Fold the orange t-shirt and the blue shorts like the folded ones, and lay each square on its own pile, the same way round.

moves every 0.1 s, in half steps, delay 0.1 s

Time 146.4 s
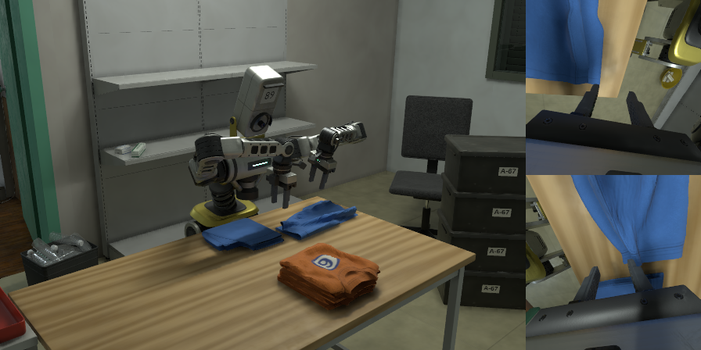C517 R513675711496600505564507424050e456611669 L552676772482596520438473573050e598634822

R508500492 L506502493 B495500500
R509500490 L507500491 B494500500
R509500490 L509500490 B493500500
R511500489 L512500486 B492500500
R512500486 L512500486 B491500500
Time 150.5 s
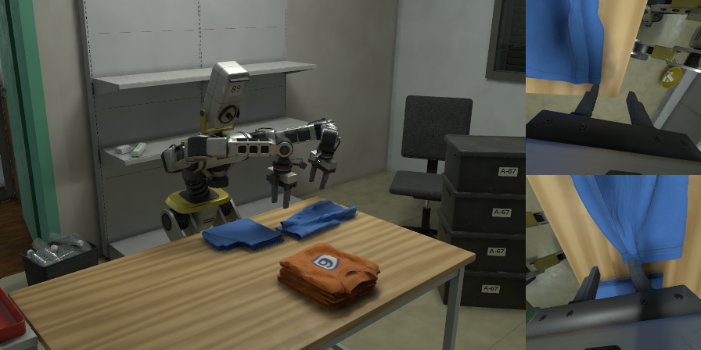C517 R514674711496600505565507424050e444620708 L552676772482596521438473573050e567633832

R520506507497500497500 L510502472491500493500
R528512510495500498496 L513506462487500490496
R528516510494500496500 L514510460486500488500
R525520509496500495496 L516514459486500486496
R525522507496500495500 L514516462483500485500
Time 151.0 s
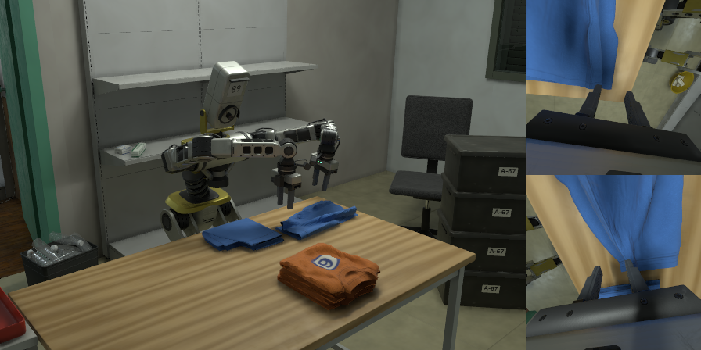C517 R519677713498600502565502424037e449622710 L555677763490599512436485575038e566633828

R520526507497500497496 L512522467486500488496
R516528507 L511528474490500491500
R510528502 L509530479491500495500
R507524501 L507528484494500496500
R503514501 L503516492497500497500
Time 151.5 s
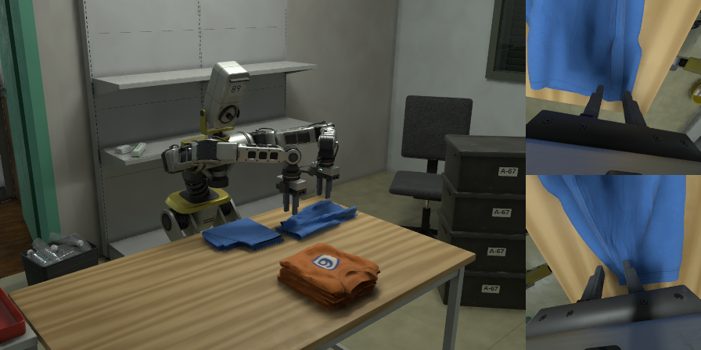C517 R524684714500600500565500424034e452625711 L558684756499600501435498576034e567636826

L501506497
L500500500499500498497
L500500500500500500497
hold
hold
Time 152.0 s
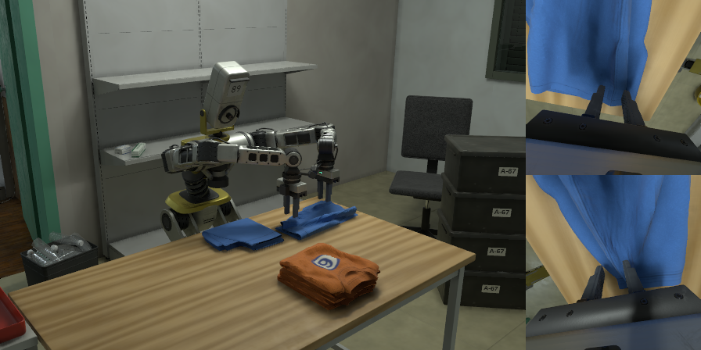C517 R524686715500600500565500424034e452625710 L559686755500600500435500576031e567636826

hold
R500506500 L500504500
R500512500 L500510500
R500516500 L500516500e500500500
R501518502 L500520500
R499520503 L500520500
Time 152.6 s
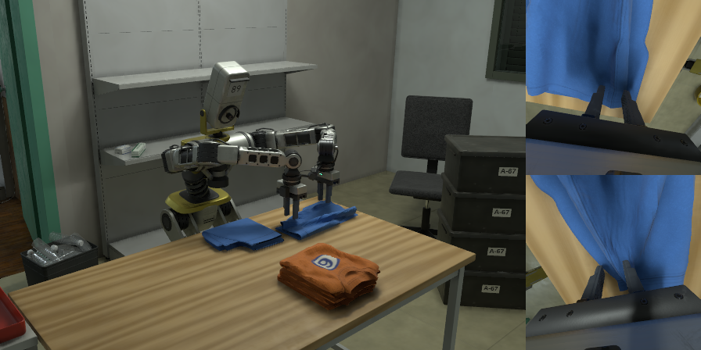C517 R524688715500600500565500424034e452627710 L559688755500600500435499576031e567637826

R498520501 L501520502
R498518501 L500516500
R500514500 L500514500
hold
R500502500500500500497
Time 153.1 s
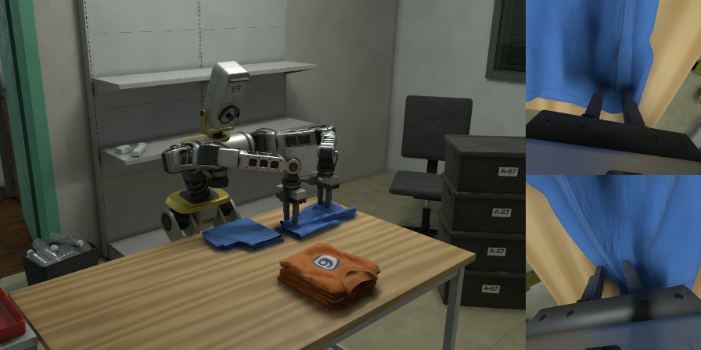C517 R524693715500600500565500424034e452629709 L559693755500600501435499576031e567638827

hold
L500500500
hold
hold
R500500500500500500497 L500500500500500500497
R500500500500500500508 L500500500500500500508
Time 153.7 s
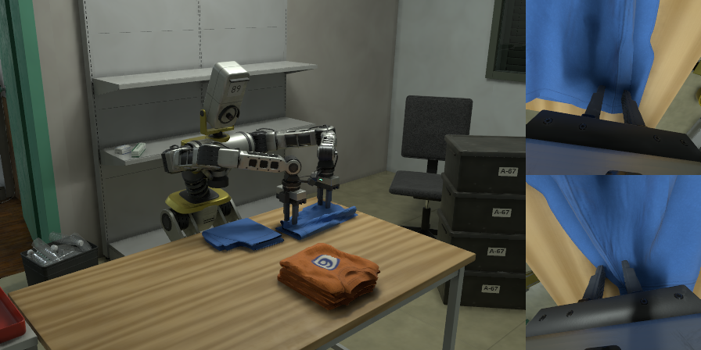C517 R524693715500600500565500424028e452629709 L559693755500600500435499576031e567638827

R500500500500500500497 L500500500500500500508
hold
L500500500500500500497
R500500500500500500497
L500500500500500500497
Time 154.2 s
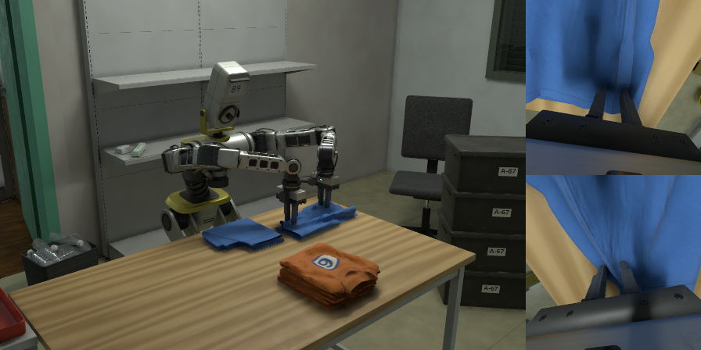C517 R524693715500600500565500424022e452628709 L559693755500600500435499576025e567638827

R500500500500500500497
L500500500500500500497
R500500500500500500497
L500500500500500500497
R500500500500500500497
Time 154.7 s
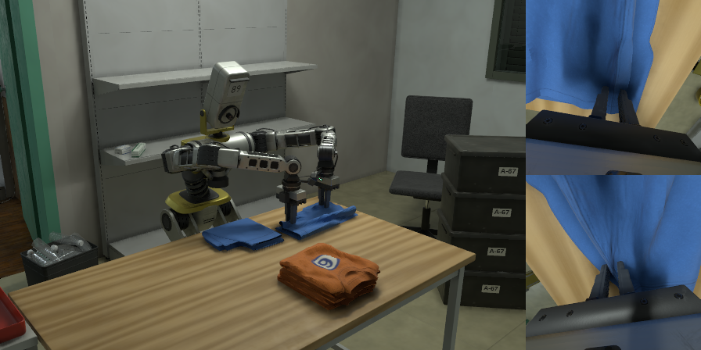C517 R524693715500600500565500424016e452628709 L559693755500600500435499576016e567638827

L500500500500500500497
R500500500500500500497
L500502500500500500497
R500500500500500500497
L500502500500500500497
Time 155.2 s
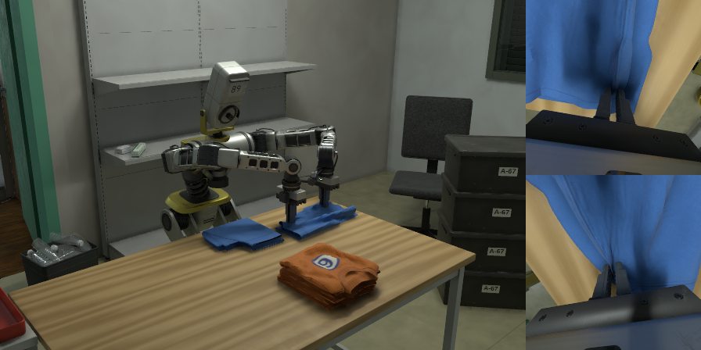C517 R524693715500600500565500424004e452628709 L559692755500600500435499576010e567638827

R500502500500500500497
L500500500500500500497
hold
hold
hold
R500500500500500500508
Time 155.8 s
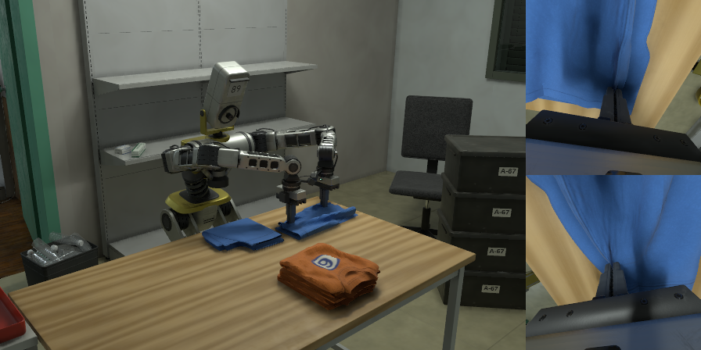C517 R524693715500600500565500424002e452628709 L559693755500600501435499576002e567638827

L502502499500500500508
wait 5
L500500500
hold
hold
R500494500497500499506 L498492501497500497506
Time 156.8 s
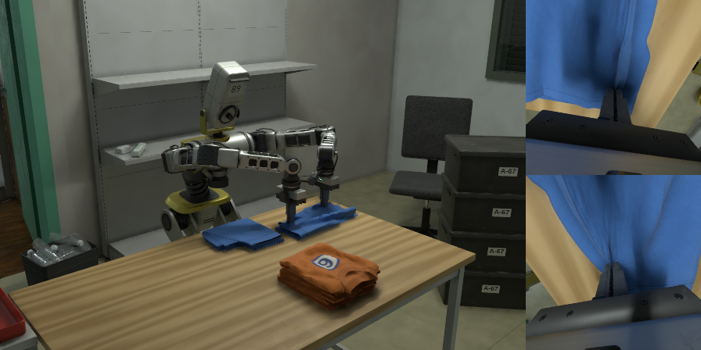C517 R524693715500600500565500424003e452628709 L559693755500600501435499576002e567638827

R500486500494500496500 L496482502493500494500
R500480500491500493500 L497478503490500491500
R498482501490500491500 L496480506490500491500
R498486501489500489500 L496482506488500492500
R498490501487500490500 L494486507487500490500
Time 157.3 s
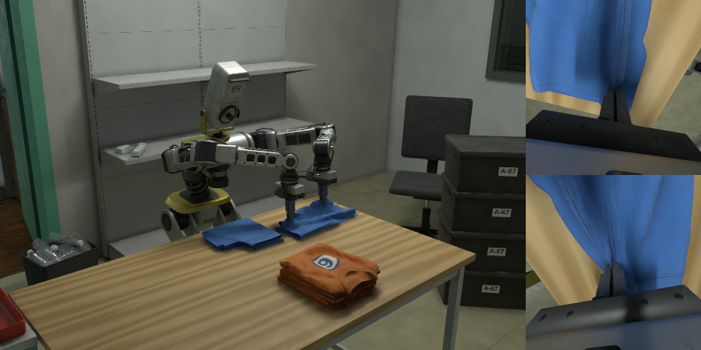C517 R524689715506600493564491424003e450625709 L558688756506600493436509576002e567637830

R499492503486500488500 L494490507486500488500
R500494504486500488500 L493492509486500488500
R497496503486500486500e486476503 L494494511486500488500
R497496503486500486500 L493496509485500489500e501496528
R497498503486500488500 L491498510485500489500e501498528
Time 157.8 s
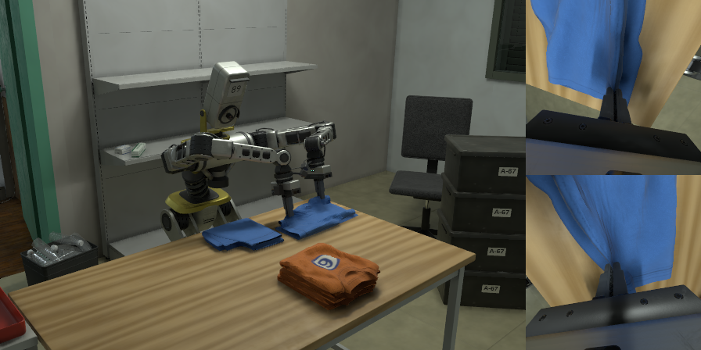C517 R523687716519596479562472427003e445618709 L556686759518596479438528573002e568636839

R497500503485500489500 L491502510486500488500e501498528
R497502503485500489500 L494506511486500488500e500506522
R495504504486500488500 L494504511486500488500e501508523
R495504504489502489500 L493508509487500490500
R495506504490500491500 L494508507490500491500
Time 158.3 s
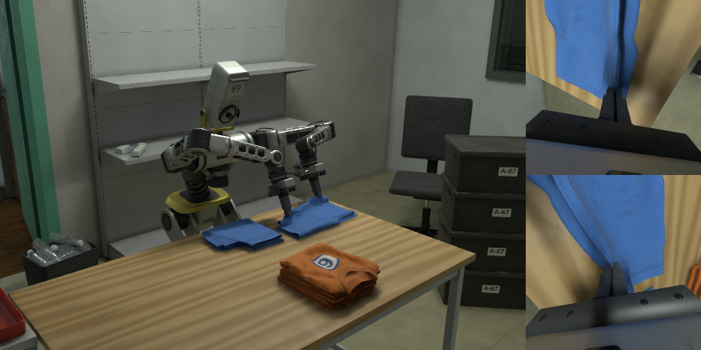C517 R522688717528590467558456431003e443615710 L554687761528590466442544569002e568637846

R497506503491500493500 L496508506492500492500
R499504503491500495500 L496508506493500494500
R499502503
R500502500499500498500
L500500500499500498500
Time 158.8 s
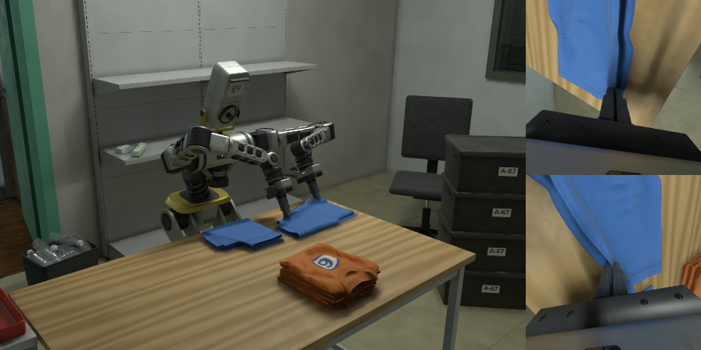C517 R522688718532587462556450434003e443614711 L553688762532587462444549566002e568639848

R500500500
hold
hold
R500502500497500497500 L500502500497500499500
R499504498494500496500 L502504499494500496500
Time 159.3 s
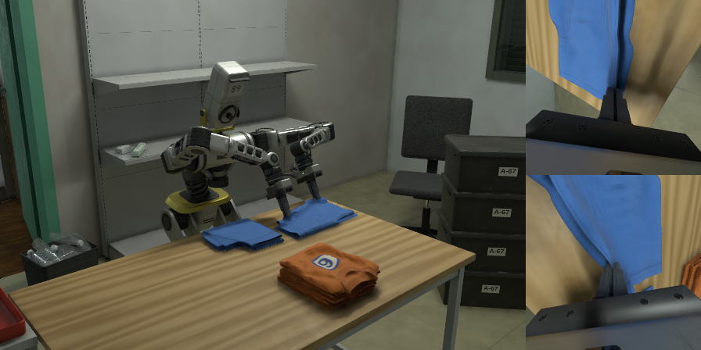C517 R522689718533586461555449434003e443614710 L553688762533586461444551566002e568639848

R501506497491500495500 L502508499493500494500
R504506498491500493500 L502508499492500492500
R502506499492500492500 L502508499492500492500
R499506498493500494500 L502506499493500494500
hold
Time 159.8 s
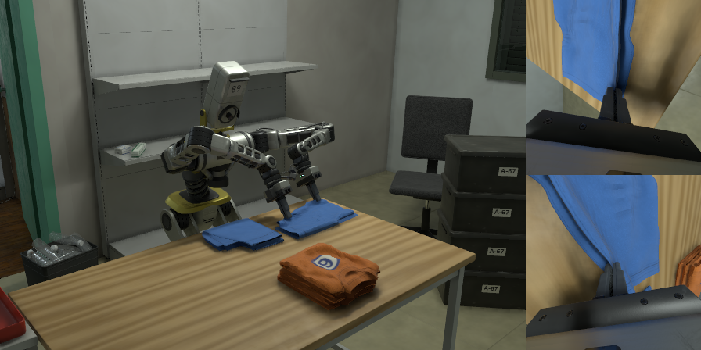C517 R522690717538581455552441438003e444614711 L554690762538581456448558562002e568641849

L500502500
hold
R502500499
R502500499500500500516 L500500500500500500516
hold
hold
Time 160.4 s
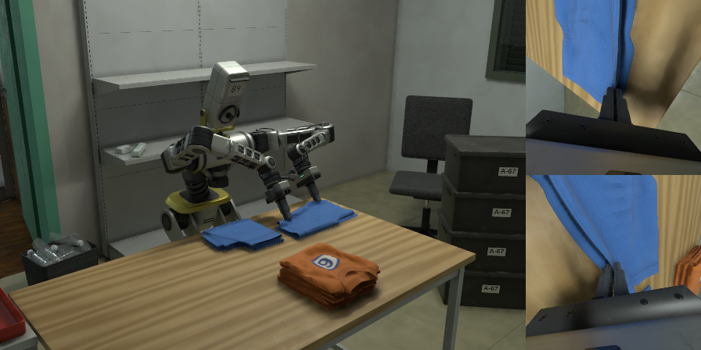C517 R522690717538581455552441438019e444614711 L554690762538581455448559562018e568641849

hold
R499500503 L498500501
R493498509 L492500508501500502500
R485498517503500501500 L487498516
R482496520506500504500 L485496521503500503500
R482496520508500508500 L483494522509500505500
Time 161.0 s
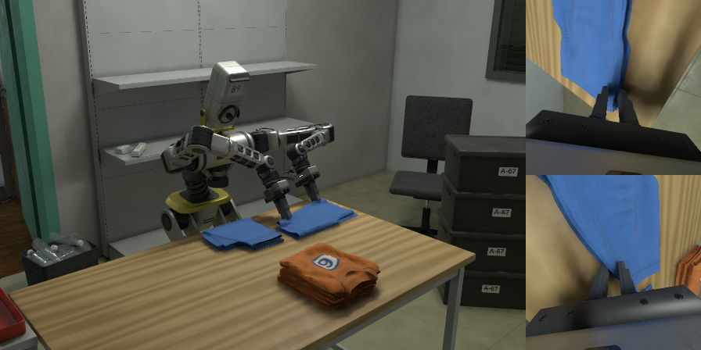C517 R520690720538582456553442438019e443613711 L552690764537582456447558562018e568641851

R484492519510500509500 L483492518513500510500
R484490519514500512500 L486490514514500512500
R487488516516500513500 L491488510514500514500
R491486515516500513500 L494486507517500515500
R495484513516500513500 L495484504516500513500
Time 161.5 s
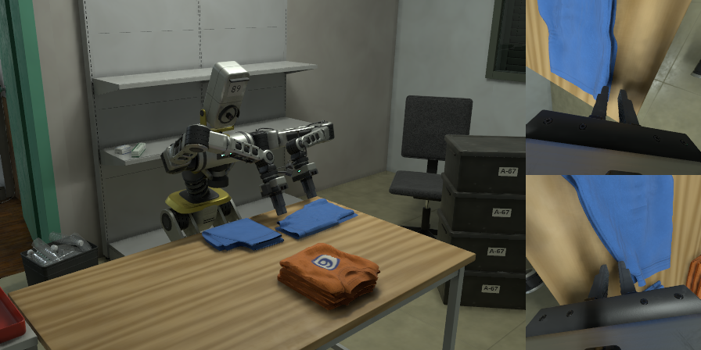C517 R516688724530589465557454432019e441612711 L548688768530589465443546568018e568639850

R497484514516500513500 L497484503516500513500
R501486513514500514500 L499484503514500512500e497482488
R503486512512500512500 L500484500513500510500
R505486511510500509500 L500486500510500509500
R504488509509500507500 L498490501508500508500
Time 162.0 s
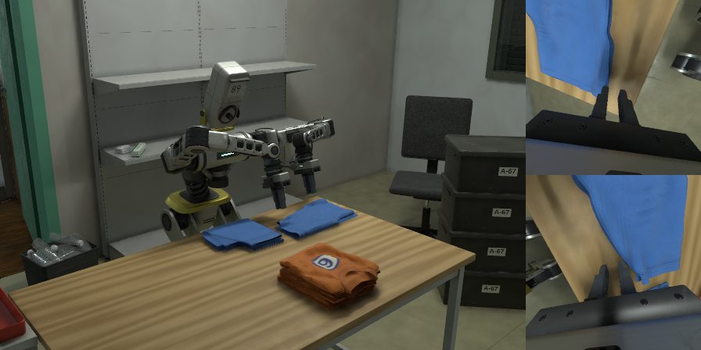C517 R516683728518596478562472427019e442613711 L548683769518596479438528573018e568634846

R502494506506500504500 L498494501504500505500
L500498500503500501500
hold
hold
R503500501500508500534 L506498493502508499534
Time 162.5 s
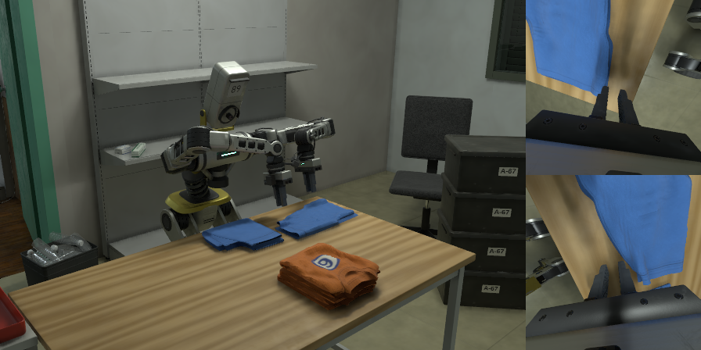C517 R516682729516597482563476426019e443614711 L547682769515597482437524574018e568634845

R504498500501516497500e506490508 L514494486504514500500
R507496501503520497500 L516492481507518501500
R506496504505520496500 L517492478507522501500
R508498503505522496500 L519492477507524501500
R509498505504526494500 L521492476506526500500
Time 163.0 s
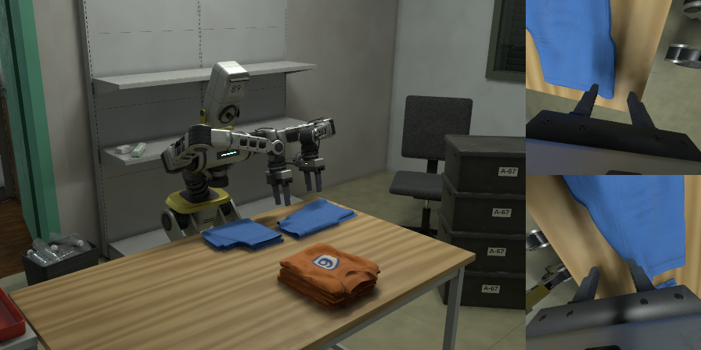C517 R518681730515597482550477417053e445612712 L551680765512598485450519584052e568633841

R511496506504528494500 L521492472509528501500
R513496505504530494500 L522492469509530501500
R514498507504532494500 L524494469509530501500
R515500509506532493500 L526496468509532501500
R516500508506534493500 L526498463509534501500
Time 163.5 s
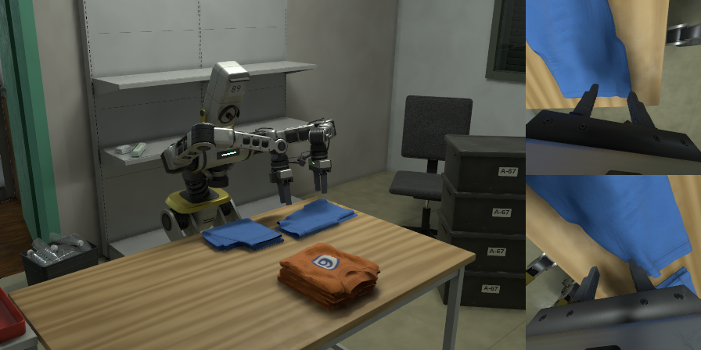C517 R521681732516597481523478405053e448612715 L557678757507599490474511596052e567633832

R516500508506536493500 L525500461507536501500
R520500511506536493500 L524500458504538500500e490494459
R522500511506536493500 L522500454504538500500
R522500512506536493500 L521500452504538500500
R522500512506536493500 L519502451505538502500
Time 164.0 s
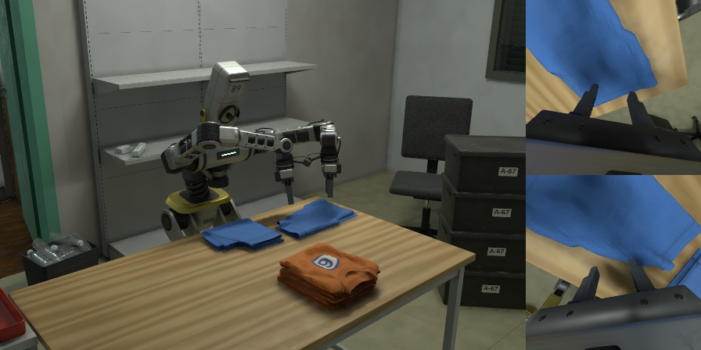C517 R526681734515597482489483402053e453611719 L564678746503600495509505600052e564633819

R525500513506536493500 L514502451505538502500
R524502512506534493500e523496523 L511502452504538500500
R524502512504534494500 L508504456504536500500
R524502512503534492500 L505504461504534500500
R522504512506532493500 L500506463503534501500
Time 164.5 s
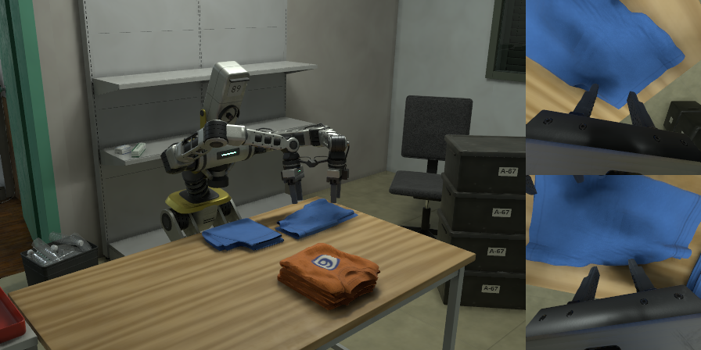C517 R533681738515597481456490411053e459611725 L567679733500600500542500591052e557634803

R522504512507530495500 L494508466502532504500
R522508511505528496500 L491512467503530503500
R520512511505526496500 L487516469503528501500
R517514510505524496500 L485518469501526502500
R516512508505522496500 L484518472501522502500
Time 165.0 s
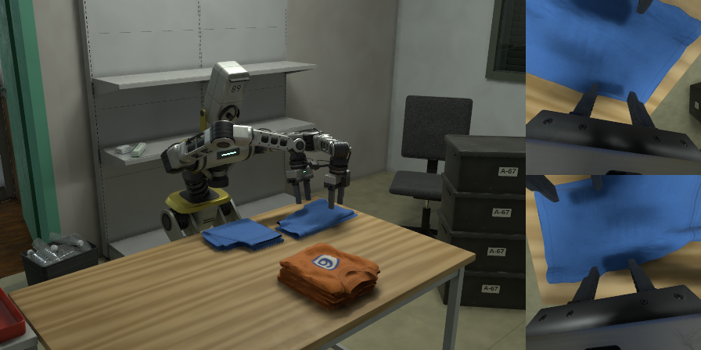C517 R539683741515597482433497426053e464614729 L565682724498600502566499575052e549637791

R516512508503520497500 L484518476503520501500
R514510507503516497500 L485514480503518501500
R509506505 L493508488501510502500
hold
R500500500500500500500
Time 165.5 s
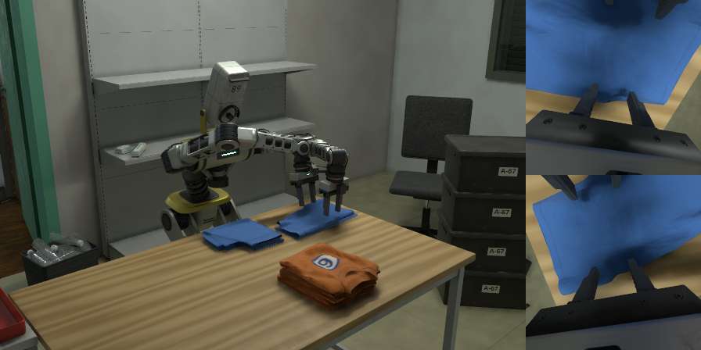C517 R542686743515597483424500435053e467616731 L562685719497600504577500564052e543639785

hold
L500502500
R500504500 L500506500
R500510500 L500510500
R500514500 L500512500
R500516500 L500516500
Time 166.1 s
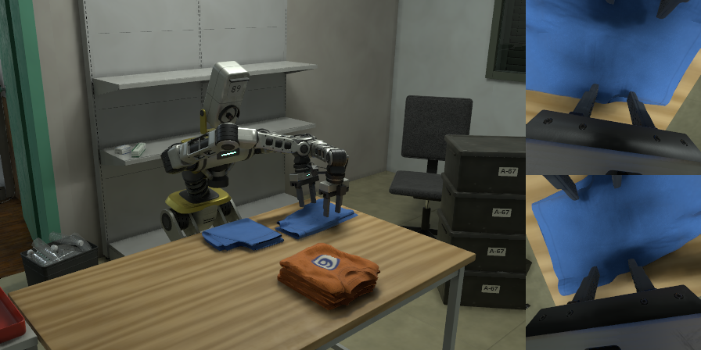C517 R542687743515597483424500435053e467616731 L562687719497600504576500564052e543640785

R500516500 L500518500
R500518500 L500518500
R498518501 L500518500
R498516501 L500518500
R500514500 L500514500
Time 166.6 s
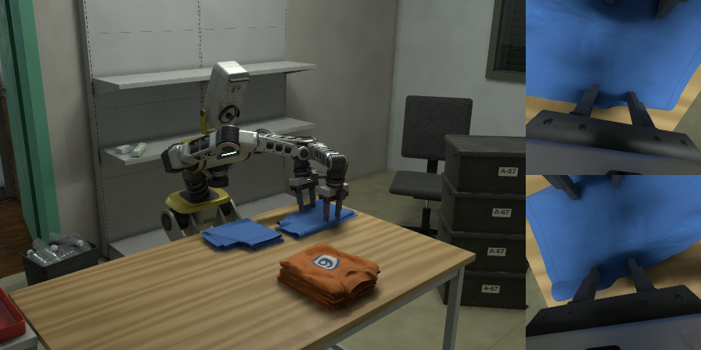C517 R542692743515597483424500435053e468618731 L562692719497600504576500564052e544642786

R500512500 L500510500
L500506500
hold
hold
R500504500500500500497 L500504500500500500497
R500504500500500500508
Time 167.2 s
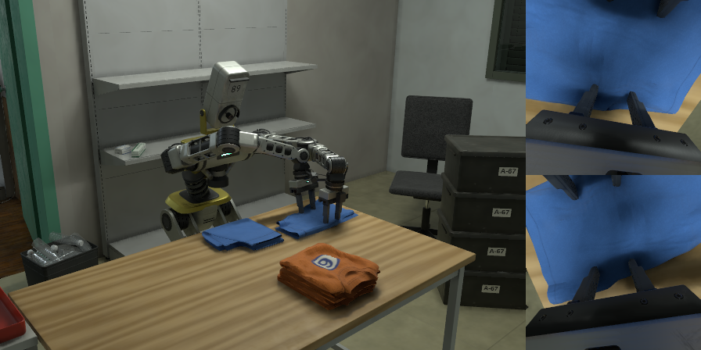C517 R542693743515597483424500435053e468618730 L562693719497600504576500565052e544643786

R500504500500500500497 L501504502500500500497
hold
R500504500501500502497 L500504500500500500497
hold
R500504500498500501497 L500504500503500501497
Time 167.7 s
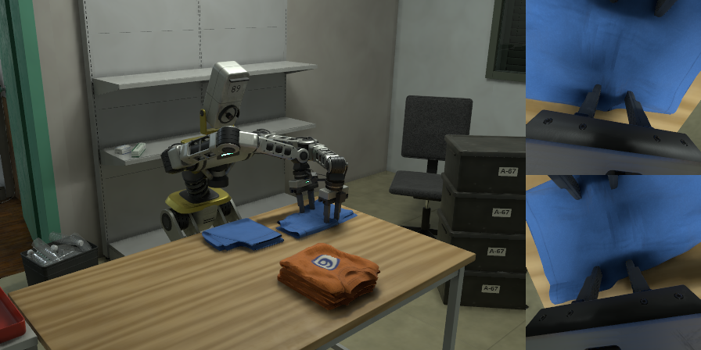C517 R542693743515597483424500435044e468619730 L562693719497600503576500565044e545643787

hold
R499504498500500500497 L500504500500502500497
hold
R500504500501500502497 L502504499500500500497
hold
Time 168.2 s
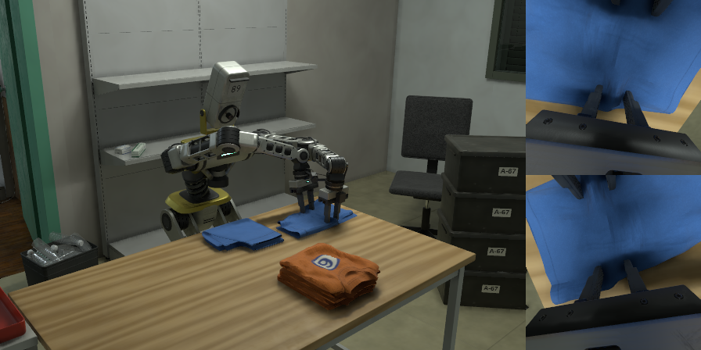C517 R542693743515597483424500435036e468619731 L562693719497600504577500564035e545643786

R500504500500500500497 L500504500500500500497
hold
R499504498500500500497 L500504500500500500497
hold
R499504498501500502497 L501504502502500499497
